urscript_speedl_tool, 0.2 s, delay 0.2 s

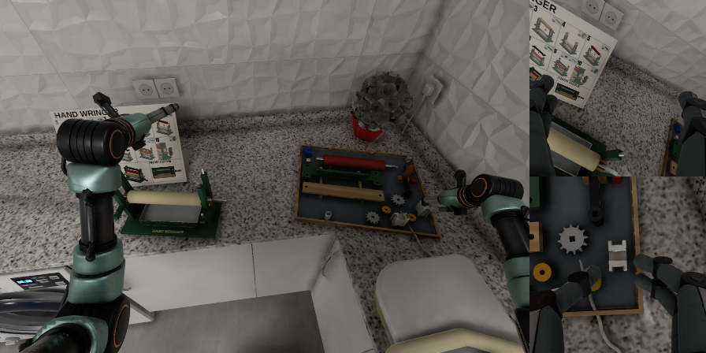R 551 661 457, 7 89 45, 99 0 -16, 35, tips 0 -27 146, 12 25 146, -12 25 146. L -287 372 501, -7 49 87, 87 -40 29, 126, tips 0 75 145, 12 -74 147, -12 -74 147. Base. Head 0 49. Camera 757, 0 75 66, 100 0 0

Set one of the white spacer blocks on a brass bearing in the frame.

speedl(in_tool([-0.001, -0.003, 0.088, 0.00, 0.00, 0.00]), a=5) # right
rq_move(184) # right
set_thumb([0.000, 0.000, 0.000]) # right
set_index([0.000, 0.000, 0.000]) # right
set_middle([0.000, 0.000, 0.000]) # right
speedl(in_tool([0.000, 0.000, 0.002, 0.00, 0.00, 0.00]), a=5) # left
rq_move(0) # left
set_thumb([0.000, 0.000, 0.000]) # left
set_index([0.000, 0.000, 0.000]) # left
set_middle([0.000, 0.000, 0.000]) # left
set_base([0.000, 0.000, 0.00])
set_head([0.00, 0.00])
